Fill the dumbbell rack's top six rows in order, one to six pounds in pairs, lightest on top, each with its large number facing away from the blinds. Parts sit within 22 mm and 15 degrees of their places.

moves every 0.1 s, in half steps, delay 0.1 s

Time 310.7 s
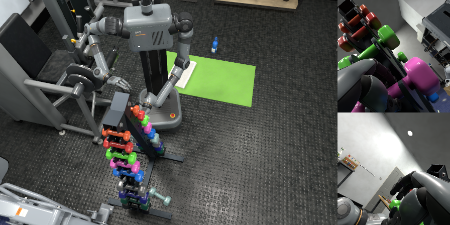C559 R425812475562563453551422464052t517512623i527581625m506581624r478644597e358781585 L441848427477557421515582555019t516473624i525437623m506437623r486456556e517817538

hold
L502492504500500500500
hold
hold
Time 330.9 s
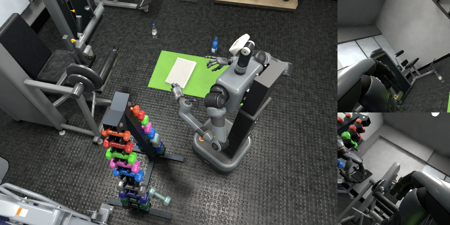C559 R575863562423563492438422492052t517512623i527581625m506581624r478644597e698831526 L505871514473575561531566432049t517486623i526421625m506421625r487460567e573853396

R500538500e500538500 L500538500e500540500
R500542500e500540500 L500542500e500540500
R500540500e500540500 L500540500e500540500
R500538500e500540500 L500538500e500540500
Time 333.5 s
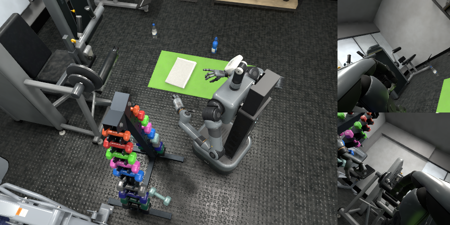C559 R575900562423563492438422492052t517512623i527581625m506581624r478644597e698869526 L505907514473575561531566432049t517486623i526421625m506421625r487460567e573892397

R500550500e497546499 L500550500e497540497
R499548498e499544498 L500548500e497540497
R499542498e500542500 L500544500e500542500
R500542500e500542500 L500542500e500542500
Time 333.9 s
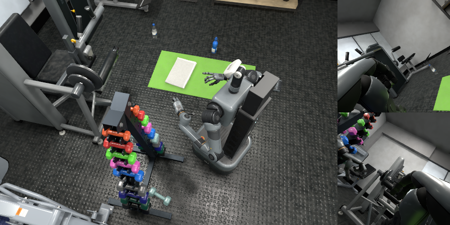C559 R574909562423563492438422492052t517512623i527581625m506581624r478644597e698876526 L505917514473575561531566432049t517486623i526421625m506421625r487460567e573898396

R501544502e500542500 L500544500e500542500
R500540500e500540500 L500540500e500540500
R500540500e500540500 L500540500e500540500
R500540500e500540500 L500538500e500540500
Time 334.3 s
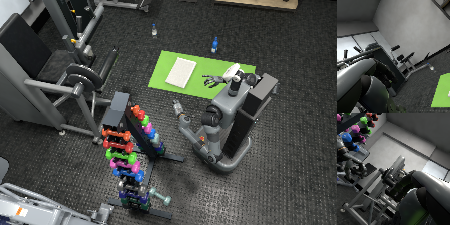C559 R575919562423563492438422492052t517512623i527581625m506581624r478644597e698887526 L505927514473575561531566432049t517486623i526421625m506421625r487460567e573909396

R500538500e500540500 L500538500e500540500
R500538500e501538502 L500538500e500540500
R500542500e500540500 L500542500e500540500
R500542500e500540500 L500542500e500540500
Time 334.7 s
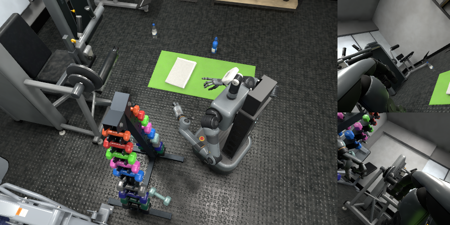C559 R575928562423563492438422492052t517512623i527581625m506581624r478644597e698896526 L505935514473575561531566432049t517486623i526421625m506421625r487460567e573918396

R500538500e500540500 L500540500e500540500
R500538500e500540500 L500538500e500540500
R500538500e500540500 L500538500e500540500
R500538500e500538500 L500538500e502540499
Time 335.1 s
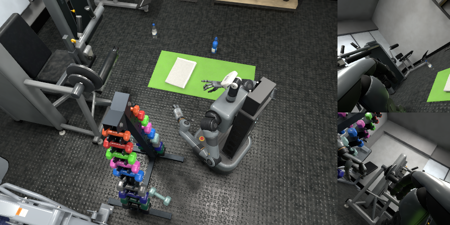C559 R575937562423563492438422492052t517512623i527581625m506581624r478644597e698905526 L505944514473575561531566432049t517486623i526421625m506421625r487460567e573927396

R500538500e500538500 L500540500e502540499
R500542500e500540500 L500542500e500540500
R500540500e500540500 L500540500e500540500
R500542500e500542500 L500542500e499540498
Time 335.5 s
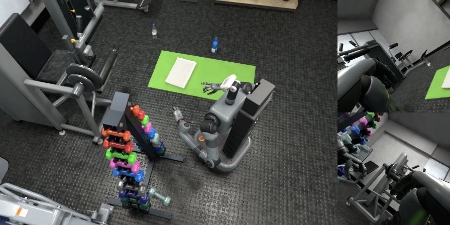C559 R575945562423563492438422492052t517512623i527581625m506581624r478644597e698913526 L505953514473575561531566432049t517486623i526421625m506421625r487460567e573935396

R500538500e500540500 L499538498e502540499
R500538500e500540500 L500538500e502540499
R500538500e500538500 L500538500e500540500
R500542500e500540500 L500542500e500540500
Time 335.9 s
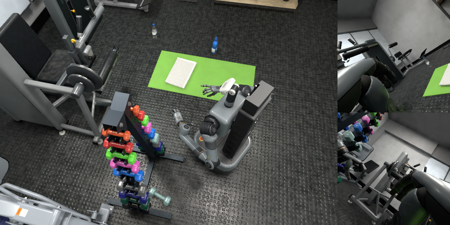C559 R575954562423563492438422492052t517512623i527581625m506581624r478644597e698922526 L505961514473575561531566432049t517486623i526421625m506421625r487460567e573944396

R500542500e500540500 L500542500e500542500
R500540500e500540500 L500540500e500540500
R500538500e500538500 L500538500e500540500
R500540500e500540500 L500540500e500540500
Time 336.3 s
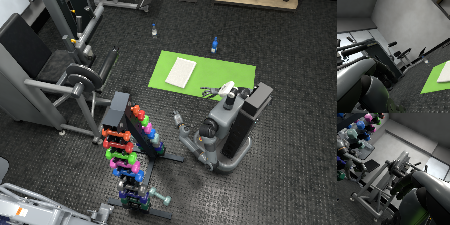C559 R575962562423563492438422492052t517512623i527581625m506581624r478644597e698929526 L505969514473575561531566432049t517486623i526421625m506421625r487460567e573951396

R500540500e500540500 L500540500e500540500
R500536500e502538499 L500536500e503540501
R500528500e503534501 L500528500e503542503
R500522500e503528501 L500522500e503534503
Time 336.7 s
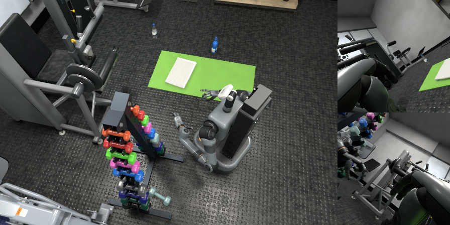C559 R575970562423563492438422492052t517512623i527581625m506581624r478644597e698939526 L505977514473575561531566432049t517486623i526421625m506421625r487460567e573961396

R500514500e503516501 L500514500e503520501
hold
hold
hold
L500502500
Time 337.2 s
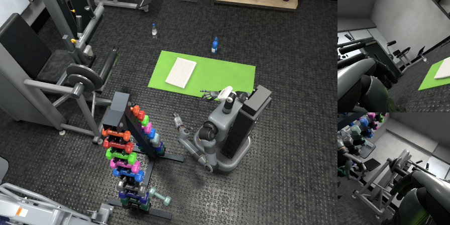C559 R575972562423563492438422492052t517512623i527581625m506581624r478644597e698941526 L505979514473575561531566432049t517486623i526421625m506421625r487460567e574964397

hold
hold
Le485496489
Le469490478
Lm500499500e466488475
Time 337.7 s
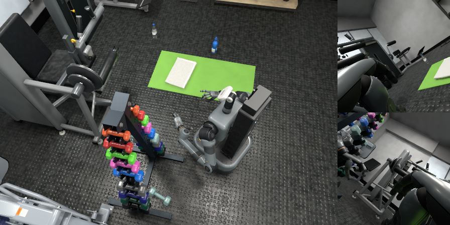C559 R575972562423563492438422492052t517512623i527581625m506581624r478644597e698941526 L505979514473575561531566432049t517486623i526421625m506421625r487460567e570963394

L500504489500496500500t500502500i500497500m500497500e486484476
L499508472500488500500e514478477
L497514451500478500500i500498500e535468470
L497520436499470498500e538456460
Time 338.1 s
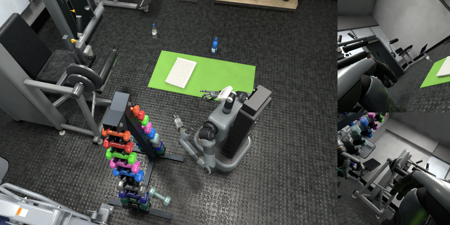C559 R575972562423563492438422492052t517512623i527581625m506581624r478644597e698941526 L504981508468575558537566435053t517488623i527418625m506418625r487460567e572958389

L497526425499466498500e527444450
L495524420500464500500e521440452
L493530416497462499500e531446465
L496526417498462501500e544454480
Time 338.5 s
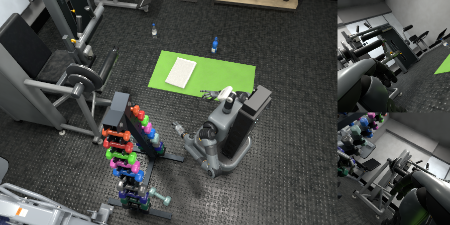C559 R575972562423563492438422492052t517512623i527581625m506581624r478644597e698941527 L503986491455575548553566446053t517488623i527418625m506418625r487460567e578946379

L495526415497462499500e553460491
L492524414497462499500e558466500
L491522415497462499500e557472507
L491522415496462500500e555478512
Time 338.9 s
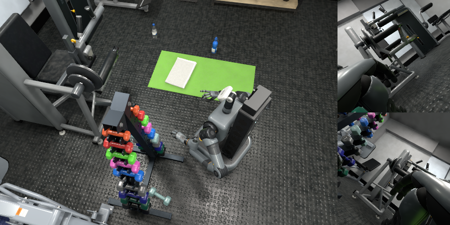C559 R575972562423563492438422492052t517512623i527581625m506581624r478644597e698941526 L501991472444576533567565463053t517488623i527418625m506418625r487460567e589938378

L489520416496462500500e553484517
L486520415496462500500e550490522
L483522412496462500500
L478524412496464500500e524500516
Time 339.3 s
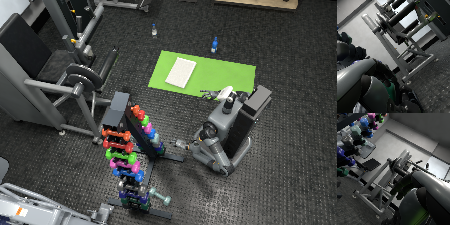C559 R575972562423563492438422492052t517512623i527581625m506581624r478644597e698941526 L498995455439577516574563478053t517488623i527418625m506418625r487460567e597935381

L476524412495464498500e515506515
L474526411495462498500
L474528411497462499500
L474532416500462500500
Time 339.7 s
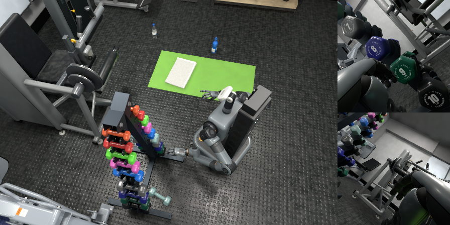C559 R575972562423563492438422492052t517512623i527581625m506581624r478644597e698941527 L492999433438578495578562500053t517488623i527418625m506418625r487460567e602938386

L474536416500462500500
L474538418503462501500
L474540418503462501500e479536513
L475540419503462501500e471536508
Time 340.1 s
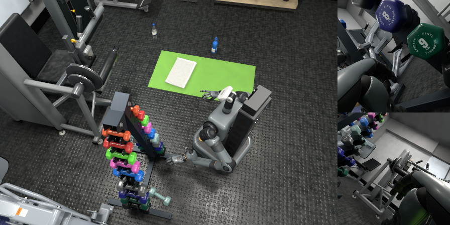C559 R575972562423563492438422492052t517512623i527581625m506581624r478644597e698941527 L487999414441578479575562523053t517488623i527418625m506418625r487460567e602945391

L472540418503462501500e471540514
L472540416503462501500e464540513
L470536417502462499500e458538509
L466536414500462500500e457542516
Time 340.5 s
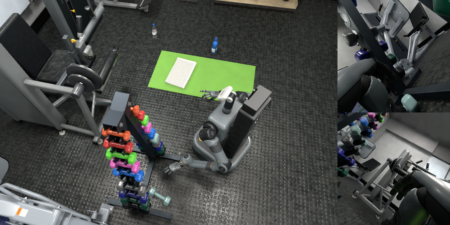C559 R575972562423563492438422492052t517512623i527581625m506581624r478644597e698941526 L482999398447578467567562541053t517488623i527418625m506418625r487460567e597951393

L466536414500462500500e455544523
L466536414500464500500
L466532419500464500500
L468530422500466500500
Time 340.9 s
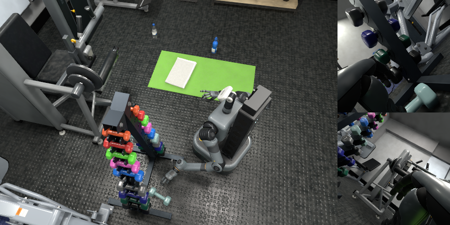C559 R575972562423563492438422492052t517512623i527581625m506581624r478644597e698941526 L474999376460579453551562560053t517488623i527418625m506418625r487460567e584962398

L474526437499472498500
L478518453500480500500
L486510471500488500500
hold
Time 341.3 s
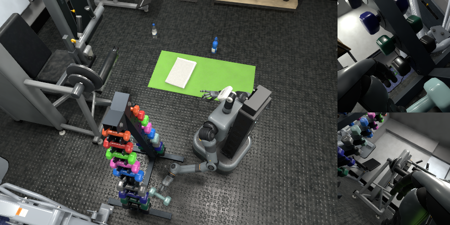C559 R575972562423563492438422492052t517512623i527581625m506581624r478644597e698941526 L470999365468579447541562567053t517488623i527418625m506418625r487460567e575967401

hold
L498502501502500499500
L495516493506500498500
L491532484508500494500
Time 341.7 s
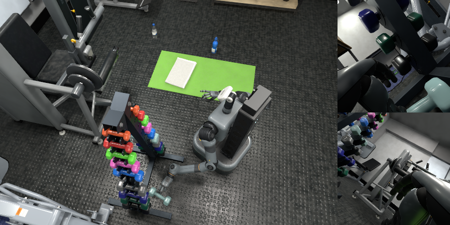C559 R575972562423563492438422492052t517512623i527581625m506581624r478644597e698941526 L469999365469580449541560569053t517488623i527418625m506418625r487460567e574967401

L488548477514500492500
L485556474516500491500
L484554472510500494500
L486546478505500496500
